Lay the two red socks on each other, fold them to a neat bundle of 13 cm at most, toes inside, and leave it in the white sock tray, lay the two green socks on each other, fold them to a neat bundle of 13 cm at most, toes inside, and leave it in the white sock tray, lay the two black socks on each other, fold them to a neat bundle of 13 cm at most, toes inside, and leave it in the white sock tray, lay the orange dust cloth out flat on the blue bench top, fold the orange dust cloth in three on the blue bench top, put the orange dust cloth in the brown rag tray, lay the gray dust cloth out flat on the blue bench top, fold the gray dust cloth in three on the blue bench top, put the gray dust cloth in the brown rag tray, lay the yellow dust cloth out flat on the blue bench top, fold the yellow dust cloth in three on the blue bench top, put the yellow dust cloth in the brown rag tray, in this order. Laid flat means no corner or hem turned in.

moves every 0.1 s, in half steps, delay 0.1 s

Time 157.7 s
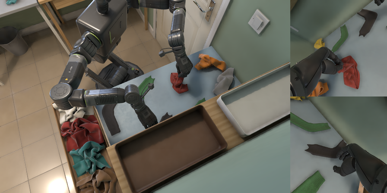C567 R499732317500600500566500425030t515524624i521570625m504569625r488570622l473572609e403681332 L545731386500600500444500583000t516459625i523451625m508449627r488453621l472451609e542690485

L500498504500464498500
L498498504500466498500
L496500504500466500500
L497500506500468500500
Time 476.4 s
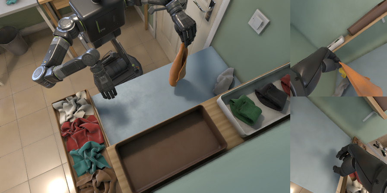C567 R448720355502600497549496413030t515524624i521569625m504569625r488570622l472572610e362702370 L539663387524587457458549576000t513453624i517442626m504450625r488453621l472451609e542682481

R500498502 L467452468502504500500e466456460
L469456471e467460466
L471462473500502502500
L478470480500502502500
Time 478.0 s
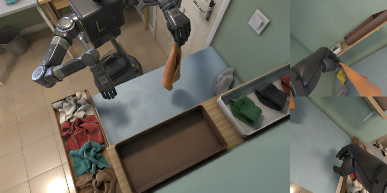C567 R448720355502600497549496413030t515524624i521569625m504569625r488570622l472572610e362702370 L530651377522588458460548579000t513453624i517442626m504450625r488453621l472451609e533671472

hold
hold
hold
hold
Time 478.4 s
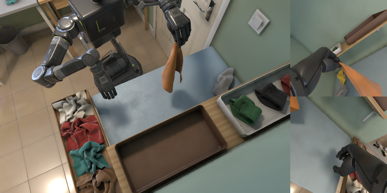C567 R448720355502600497549496413030t515524624i521569625m504569625r488570622l472572610e362702370 L530651377522588458460548579000t513453624i517442626m504450625r488453621l472451609e533672472

hold
hold
hold
hold
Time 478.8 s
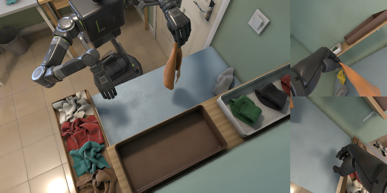C567 R448720355502600497549496413030t515524624i521569625m504569625r488570622l472572610e362702370 L530651377522588458460548579000t513453624i517442626m504450625r488453621l472451609e533672472

hold
hold
hold
hold
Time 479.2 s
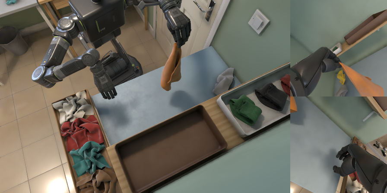C567 R448720355502600497549496413030t515524624i521569625m504569625r488570622l472572610e362702370 L530651377522588458460548579000t513453624i517442626m504450625r488453621l472451609e533671472

hold
L500498504
hold
hold
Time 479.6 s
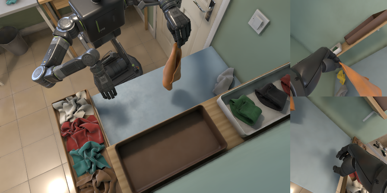C567 R448720355502600497549496413030t515524624i521569625m504569625r488570622l472572610e362702370 L530651377522588458460548579000t513453624i517442626m504450625r488453621l472451609e533671472

hold
hold
hold
hold
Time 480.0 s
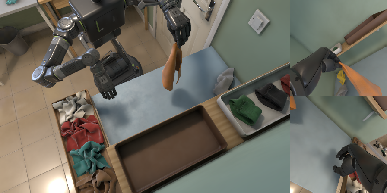C567 R448720355502600497549496413030t515524624i521569625m504569625r488570622l472572610e362702370 L530651377522588458460548579000t513453624i517442626m504450625r488453621l472451609e533672472

hold
hold
hold
hold
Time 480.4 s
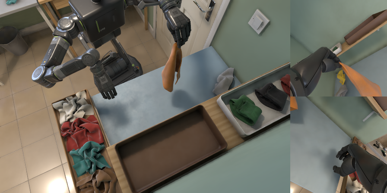C567 R448720355502600497549496413030t515524624i521569625m504569625r488570622l472572610e362702370 L530651377522588458460548579000t513453624i517442626m504450625r488453621l472451609e533672472

hold
hold
hold
hold
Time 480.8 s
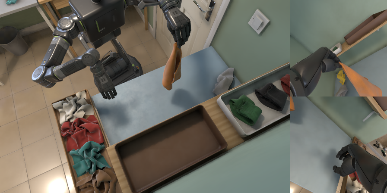C567 R448720355502600497549496413030t515524624i521569625m504569625r488570622l472572610e362702370 L530651377522588458460548579000t513453624i517442626m504450625r488453621l472451609e533672472

hold
hold
hold
hold
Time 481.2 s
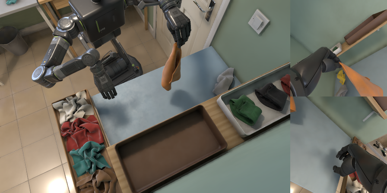C567 R448720355502600497549496413030t515524624i521569625m504569625r488570622l472572610e362702370 L530651377522588458460548579000t513453624i517442626m504450625r488453621l472451609e533672472

hold
hold
hold
hold
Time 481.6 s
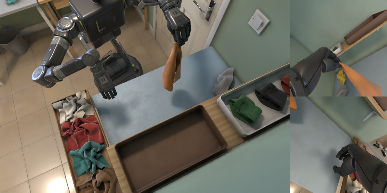C567 R448720355502600497549496413030t515524624i521569625m504569625r488570622l472572610e362702370 L530651377522588458460548579000t513453624i517442626m504450625r488453621l472451609e533672472

hold
hold
hold
hold
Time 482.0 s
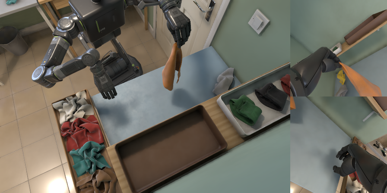C567 R448720355502600497549496413030t515524624i521569625m504569625r488570622l472572610e362702370 L530651377522588458460548579000t513453624i517442626m504450625r488453621l472451609e533672472

hold
hold
hold
hold
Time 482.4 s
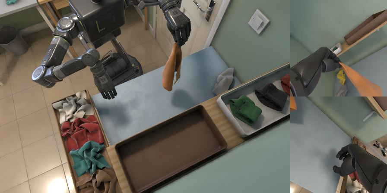C567 R448720355502600497549496413030t515524624i521569625m504569625r488570622l472572610e362702370 L530651377522588458460548579000t513453624i517442626m504450625r488453621l472451609e533672472

hold
hold
hold
hold
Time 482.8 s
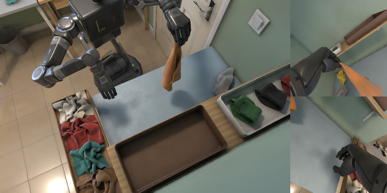C567 R448720355502600497549496413030t515524624i521569625m504569625r488570622l472572610e362702370 L530651377522588458460548579000t513453624i517442626m504450625r488453621l472451609e533672472

hold
hold
hold
hold
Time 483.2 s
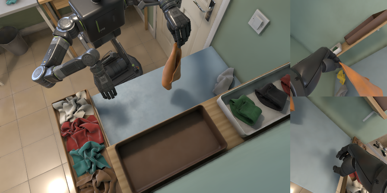C567 R448720355502600497549496413030t515524624i521569625m504569625r488570622l472572610e362702370 L530651377522588458460548579000t513453624i517442626m504450625r488453621l472451609e533672472

hold
hold
hold
hold
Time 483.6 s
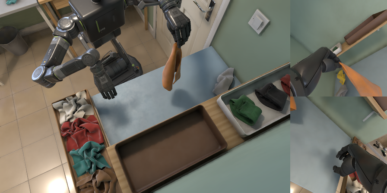C567 R448720355502600497549496413030t515524624i521569625m504569625r488570622l472572610e362702370 L530651377522588458460548579000t513453624i517442626m504450625r488453621l472451609e533672472

hold
hold
hold
hold
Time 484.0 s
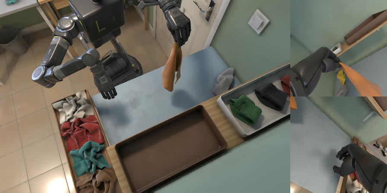C567 R448720355502600497549496413030t515524624i521569625m504569625r488570622l472572610e362702370 L530651377522588458460548579000t513453624i517442626m504450625r488453621l472451609e533672472

hold
hold
hold
hold
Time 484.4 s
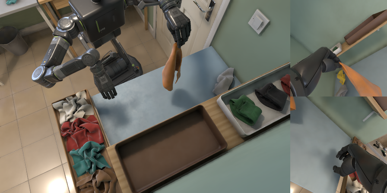C567 R448720355502600497549496413030t515524624i521569625m504569625r488570622l472572610e362702370 L530651377522588458460548579000t513453624i517442626m504450625r488453621l472451609e533672472

hold
hold
hold
hold
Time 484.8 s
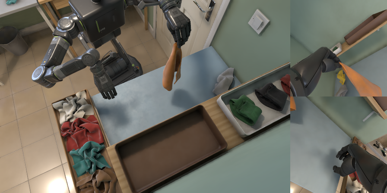C567 R448720355502600497549496413030t515524624i521569625m504569625r488570622l472572610e362702370 L530651377522588458460548579000t513453624i517442626m504450625r488453621l472451609e533672472

hold
hold
hold
hold
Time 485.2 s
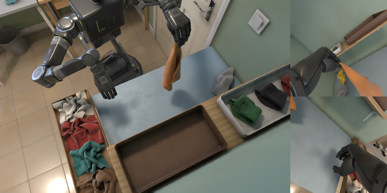C567 R448720355502600497549496413030t515524624i521569625m504569625r488570622l472572610e362702370 L530651377522588458460548579000t513453624i517442626m504450625r488453621l472451609e533672472

hold
hold
hold
hold
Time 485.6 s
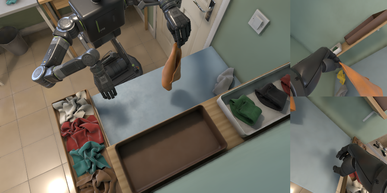C567 R448720355502600497549496413030t515524624i521569625m504569625r488570622l472572610e362702370 L530651377522588458460548579000t513453624i517442626m504450625r488453621l472451609e533672472

hold
hold
hold
hold
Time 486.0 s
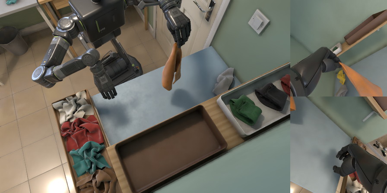C567 R448720355502600497549496413030t515524624i521569625m504569625r488570622l472572610e362702370 L530651377522588458460548579000t513453624i517442626m504450625r488453621l472451609e533672472

hold
hold
hold
hold
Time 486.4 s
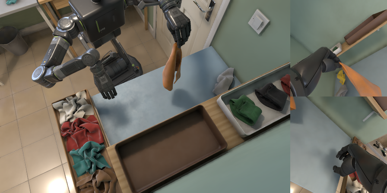C567 R448720355502600497549496413030t515524624i521569625m504569625r488570622l472572610e362702370 L530651377522588458460548579000t513453624i517442626m504450625r488453621l472451609e533672472

hold
hold
hold
hold
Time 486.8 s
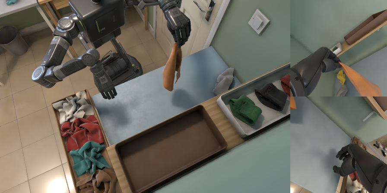C567 R448720355502600497549496413030t515524624i521569625m504569625r488570622l472572610e362702370 L530651377522588458460548579000t513453624i517442626m504450625r488453621l472451609e533672472

hold
hold
hold
hold
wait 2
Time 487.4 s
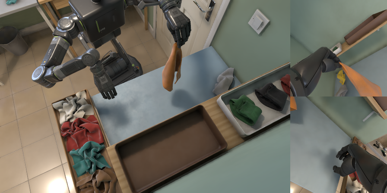C567 R448720355502600497549496413030t515524624i521569625m504569625r488570622l472572610e362702370 L530651377522588458460548579000t513453624i517442626m504450625r488453621l472451609e533672472

hold
hold
hold
hold
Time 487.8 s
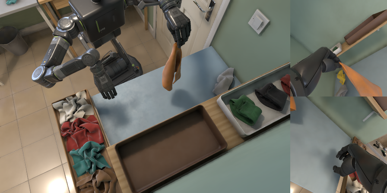C567 R448720355502600497549496413030t515524624i521569625m504569625r488570622l472572610e362702370 L530651377522588458460548579000t513453624i517442626m504450625r488453621l472451609e533672472

hold
hold
hold
hold
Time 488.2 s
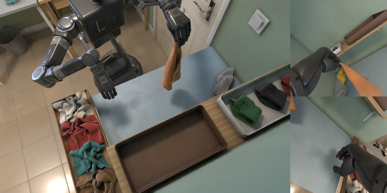C567 R448720355502600497549496413030t515524624i521569625m504569625r488570622l472572610e362702370 L530651377522588458460548579000t513453624i517442626m504450625r488453621l472451609e533672472

hold
hold
hold
hold
hold
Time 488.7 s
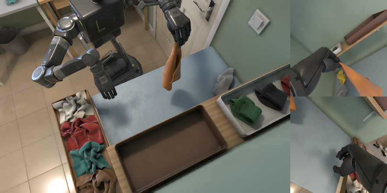C567 R448720355502600497549496413030t515524624i521569625m504569625r488570622l472572610e362702370 L530651377522588458460548579000t513453624i517442626m504450625r488453621l472451609e533672472

hold
hold
hold
hold
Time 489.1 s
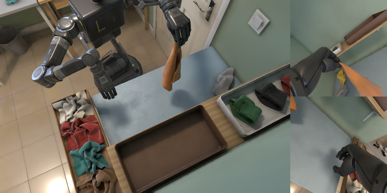C567 R448720355502600497549496413030t515524624i521569625m504569625r488570622l472572610e362702370 L530651377522588458460548579000t513453624i517442626m504450625r488453621l472451609e533672472

hold
hold
hold
hold
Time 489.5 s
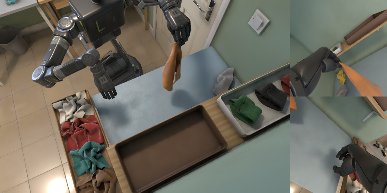C567 R448720355502600497549496413030t515524624i521569625m504569625r488570622l472572610e362702370 L530651377522588458460548579000t513453624i517442626m504450625r488453621l472451609e533672472

hold
hold
hold
hold
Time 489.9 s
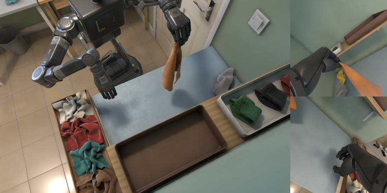C567 R448720355502600497549496413030t515524624i521569625m504569625r488570622l472572610e362702370 L530651377522588458460548579000t513453624i517442626m504450625r488453621l472451609e533672472

hold
hold
hold
hold
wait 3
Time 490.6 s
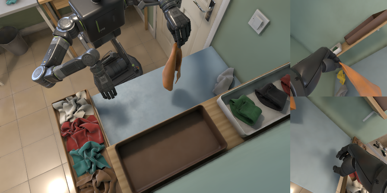C567 R448720355502600497549496413030t515524624i521569625m504569625r488570622l472572610e362702370 L530651377522588458460548579000t513453624i517442626m504450625r488453621l472451609e533672472

hold
hold
hold
hold
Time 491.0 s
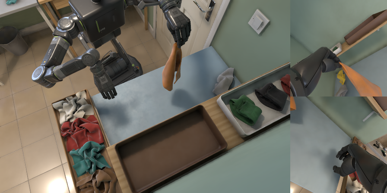C567 R448720355502600497549496413030t515524624i521569625m504569625r488570622l472572610e362702370 L530651377522588458460548579000t513453624i517442626m504450625r488453621l472451609e533672472

hold
hold
hold
hold
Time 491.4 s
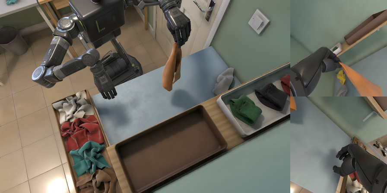C567 R448720355502600497549496413030t515524624i521569625m504569625r488570622l472572610e362702370 L530651377522588458460548579000t513453624i517442626m504450625r488453621l472451609e533672472

hold
hold
hold
hold
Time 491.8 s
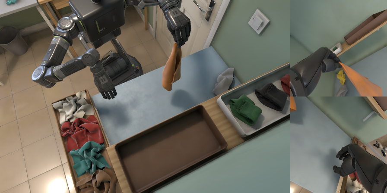C567 R448720355502600497549496413030t515524624i521569625m504569625r488570622l472572610e362702370 L530651377522588458460548579000t513453624i517442626m504450625r488453621l472451609e533672472

hold
hold
hold
hold
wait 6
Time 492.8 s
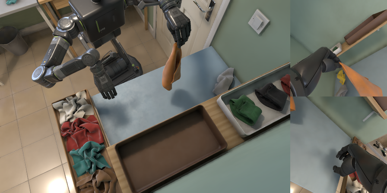C567 R448720355502600497549496413030t515524624i521569625m504569625r488570622l472572610e362702370 L530651377522588458460548579000t513453624i517442626m504450625r488453621l472451609e533672472

hold
hold
hold
hold
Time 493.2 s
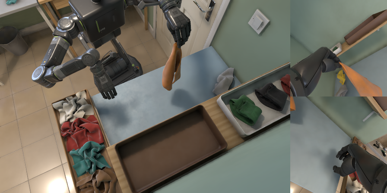C567 R448720355502600497549496413030t515524624i521569625m504569625r488570622l472572610e362702370 L530651377522588458460548579000t513453624i517442626m504450625r488453621l472451609e533672472

hold
hold
hold
hold
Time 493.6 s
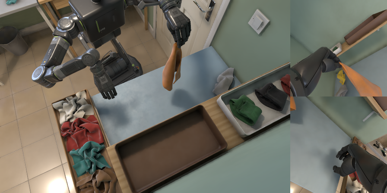C567 R448720355502600497549496413030t515524624i521569625m504569625r488570622l472572610e362702370 L530651377522588458460548579000t513453624i517442626m504450625r488453621l472451609e533672472

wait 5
R502494502502500498500t500498500i500502500m500502500r500502500l500502500 L500496504502504500500
R506490503503502494500 L497494506502506502500
R508484503505502490500 L497492506502508502500
R510482505507504487500 L495492508500510500500
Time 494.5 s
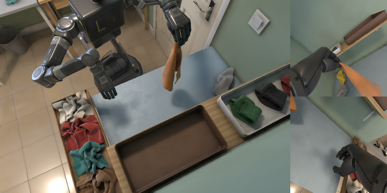C567 R449719355504600498548496413033t515523624i521571625m504571625r487572622l472573610e362702370 L529651377520589458462546580000t513453624i517442626m504450625r488453621l472451609e533671472

R512480505508504485500 L495490508500512500500
R513482505507504487500 L495490508502512500500
R513482505507504487500 L497490508502510502500
R513482505507504487500 L495490508502510502500
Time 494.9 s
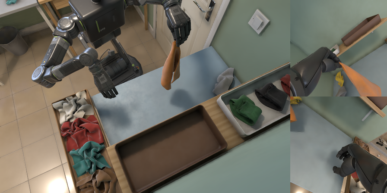C567 R451716356513599503546497411034t515522624i521571625m504571625r487572622l472574610e362702370 L529649378517589458468546583000t513453624i517442626m504450625r488453621l472451609e534671472

R514482503508504485500 L495492508502512500500
R513482505508504485500 L495492506502512500500
R515482506507504487500 L497492506502512500500
R515482506507504487500 L495492508502512502500
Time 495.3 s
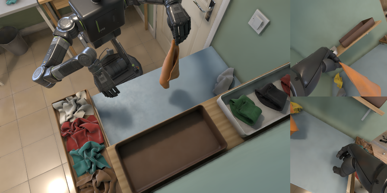C567 R455713357524597508543497410034t515522624i521571625m504571625r487572622l472574610e362703370 L528648379513590458474544586000t513453624i517442626m504450625r488453621l472451609e534671472

R515482506507504487500 L495490508502512500500
R515482506506504485500 L495492508502510500500
R517482506506504485500 L495492508502510500500
R517484506505504487500 L495492508502512500500
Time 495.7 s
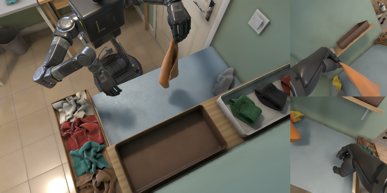C567 R458710357532594512541498409034t515522624i521571625m504571625r487572622l472574610e363703370 L527647379510590458480543588000t513453624i517441626m504450625r488453621l472451609e533671472

R517484508507504487500 L497490508502512500500
R517484508507506487500 L497492508502512500500
R517484508506506485500 L497492508502510500500
R517484506506504485500 L495492506502510500500
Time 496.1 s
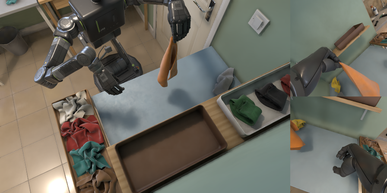C567 R462707358541590515538499407034t515522624i521571625m504571625r487572622l472574610e364704370 L526646380506591459487541590000t513453624i517441627m504450625r488453621l472451609e533670472

R517484506506504485500 L495490506502512500500
R519484506505504487500 L495492508502512500500
R521484508505506487500 L495492508502512500500
R521484508506506485500 L495492508502512500500
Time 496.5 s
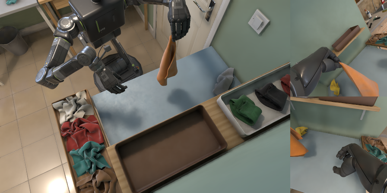C567 R466704359551584517534499406034t515522624i521571625m504571625r487572622l472574610e366705369 L525645381503592460495540592000t513453624i517441627m504450625r488453621l472451609e532669472

R521486508506506485500 L495492506502512500500
R521486508506504485500 L495492508502510500500
R521486508503504486500 L495492508502510500500
R523484511503506486500 L495492508502512500500
